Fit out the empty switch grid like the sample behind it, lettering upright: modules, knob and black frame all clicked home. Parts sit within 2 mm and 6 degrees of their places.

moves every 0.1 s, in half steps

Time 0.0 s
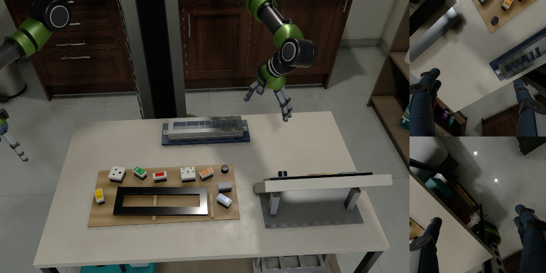C546 R342709436499600496415501553126t500425646i512574647m488574647e376635517 L549690460500600500421500561126t500575645i512426647m488426647e534611528

R501498502 L501498504
B502504504
B507515513
B513530525
R512492503 B519542535
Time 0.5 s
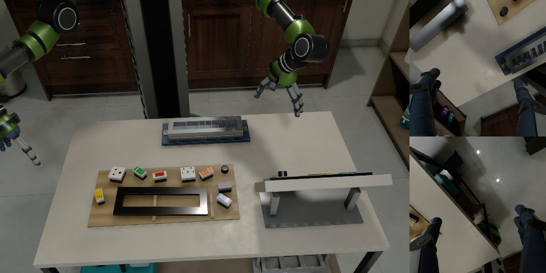C546 R357710431501600496413502549126t500425646i512574647m488574647e386635514 L563689465501600500418501557126t500575645i512426647m488426647e543611530

B522550542
B523553544
B521549541
B517540534
B512527523
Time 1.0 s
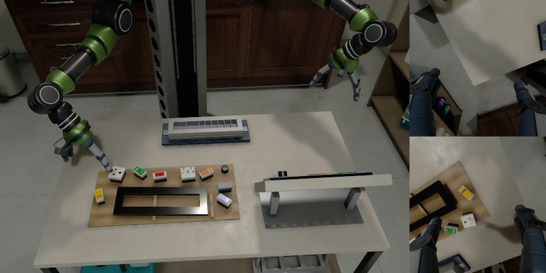C546 R413709420499600496406500535126t500425646i512574647m488574647e426635506 L612691483499600500410499545126t500575645i512426647m488426647e579611546

B505512511
hold
hold
hold
hold
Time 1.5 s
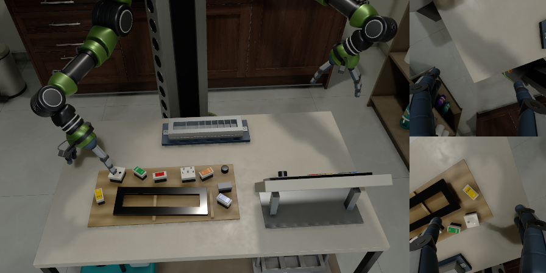C546 R412710419501600497406502535126t500425646i512574647m488574647e431635506 L610690484501600500410501544126t500575645i512426647m488426647e583611548

hold
hold
hold
hold
hold
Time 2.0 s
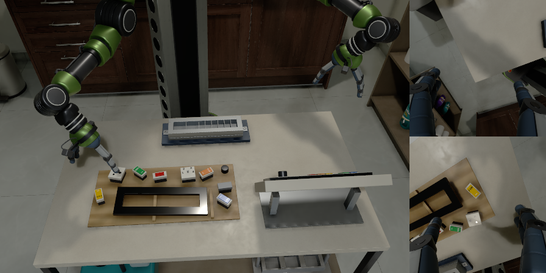C546 R414709420500600496406501535126t500425646i512574647m488574647e431635505 L612690485500600500410500544126t500575645i512426647m488426647e583611548

hold
hold
hold
R505496496499514506500t500507500i500493500m500493500
R503496490499530513500t500512500i500488500m500488500
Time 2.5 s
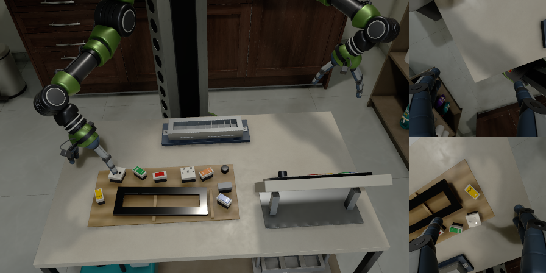C546 R414709419499600496408500538123t500429646i512569647m488569647e431635506 L612690484500600500410500544126t500575645i512426647m488426647e583611548

R503502480498556521500t500511500i500489500m500489500
R503504473495576524500t500511499i500490499m500490499
R505508466489590518500t500511500i500489500m500489500
R505508466482592513500t500511500i500489500m500489500
R503508470480578507500t500512500i500488500m500488500
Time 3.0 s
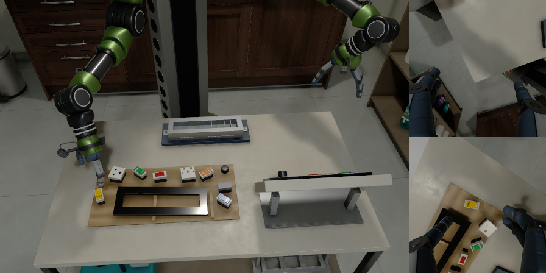C546 R414711412483599497445493583087t500447646i512551647m488551647e438639510 L612690484500600500410500544126t500575645i512426647m488426647e583611548

R502508476482558503500t500511500i500489500m500489500
R501506484486534501500t500504500i500497500m500497500
R501506494493518500500t500520498i500484499m500484499
Rt500504500i500497500m500497500
Rt500522496i500482498m500482498
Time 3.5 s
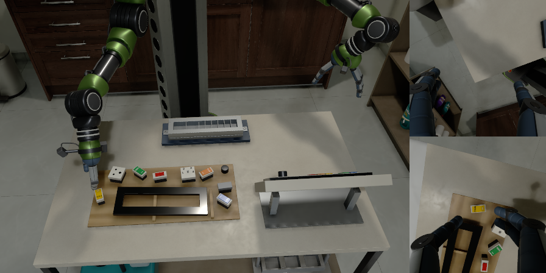C546 R414713409482598493464500593057t500464645i512538647m488538647e440640512 L612690484500600500410500544126t500575645i512426647m488426647e583611548

Rt500494500i500503500m500503500
hold
hold
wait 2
R501496504
hold
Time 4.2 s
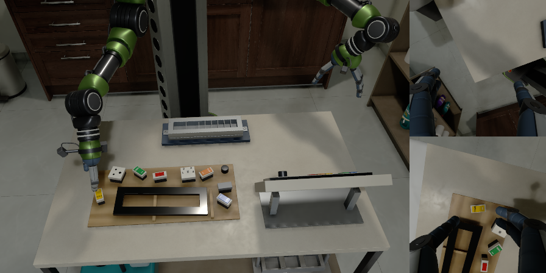C546 R414713409482598493464500593064t500459645i512540647m488540647e440640512 L612690484500600500410500544126t500575645i512426647m488426647e583611548

hold
R501496504
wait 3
R500502503 L499502506
R500516503e500516497 L499516506e502510496
R501534502e500534497 L499534506e504528495
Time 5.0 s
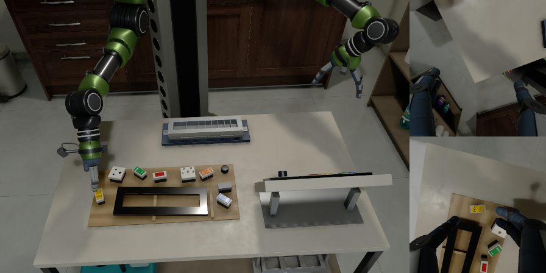C546 R414714410482598493464500593064t500459645i512540647m488540647e440641512 L612692485500600500410500544126t500575645i512426647m488426647e583611548

R501550502e500548497 L500550503e504540492
R501558502e499552496 L500558503e506540491
R501558502e499552496 L500558503e506540491
R500548503e502552499 L501550504e502548496
R500530503e501546502 L499532506e498548501
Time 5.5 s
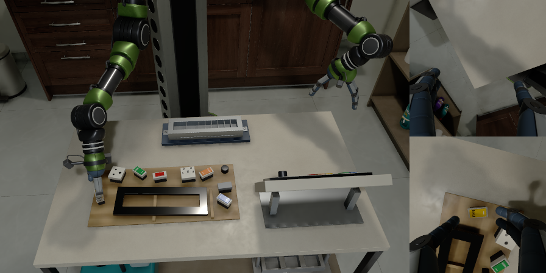C546 R415726409482598493464499593064t500459645i512540647m488540647e440652512 L612704484500600500410500544126t500575645i512426647m488426647e584622547

hold
hold
hold
hold
hold
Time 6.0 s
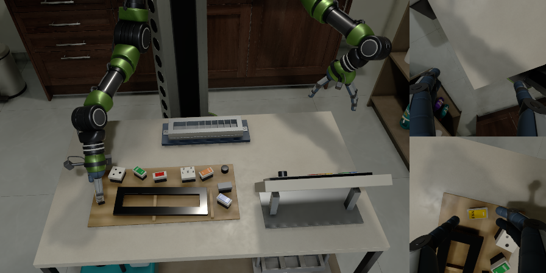C546 R414727410482598493464500593064t500459645i512540647m488540647e440655512 L612705485500600500410500544126t500575645i512426647m488426647e583626548

R500520503t500504500i500496500m500496500
R500538503500502500500t500505500i500495500m500495500
R500544503t500505500i500495500m500495500
R500536503t500505500i500495500m500495500
R500520503t500505500i500495500m500495500
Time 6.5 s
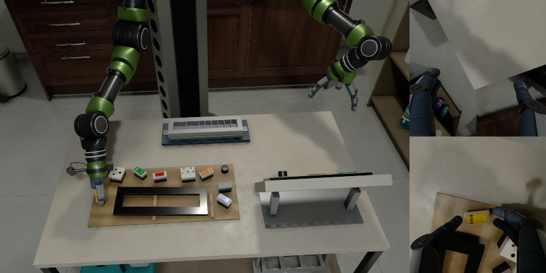C546 R414735410482598494465499594052t500465645i512534647m488534647e440654510 L612705484500600500410500544126t500575645i512426647m488426647e583626548

R500510503497500500500t500505500i500495500m500495500
Rt500505500i500495500m500495500
Rt500505500i500495500m500495500
Rt500501500i500495500m500495500
R501498502t500504499i500497499m500497499
Rt500514496i500490497m500490497
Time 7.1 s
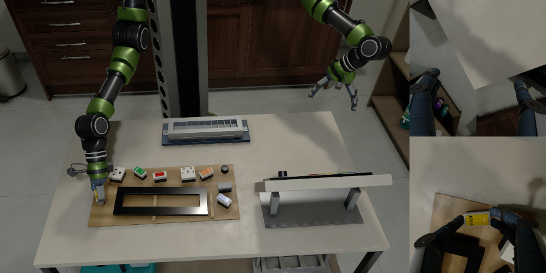C546 R414736410482598493465500594043t500469645i512529647m488529647e439654510 L612705485500600500410500544126t500575645i512426647m488426647e583626548

Rt500523493i500484496m500484496
Rt500524492i500482495m500482495
R501492502
R501474504i500481495m500481495
R504452505500498503500
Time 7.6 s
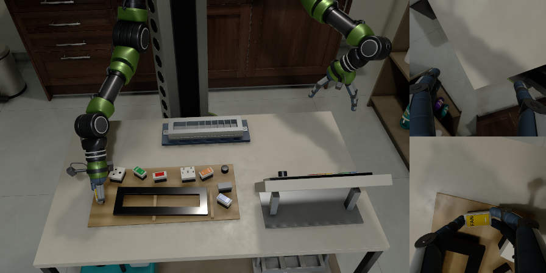C546 R414734410482598493465500594040t500471644i512529646m488529646e440654510 L612705484500600500410500544126t500575645i512426647m488426647e583626548

R512428513492482516500
R526416523485462531500
R543424538483438545500 L501498504
R553438546487422549500
R561460550494410549500
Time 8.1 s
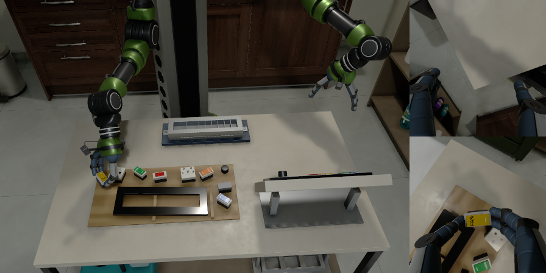C546 R421718415464589473433495574040t500471644i512529646m488529646e445661526 L612705485500600500410500544126t500575645i512426647m488426647e583626548

R561474550499402546500
R558486549505398538500
R554492547509398533500
R552496544514398529500
R549496541516398528500
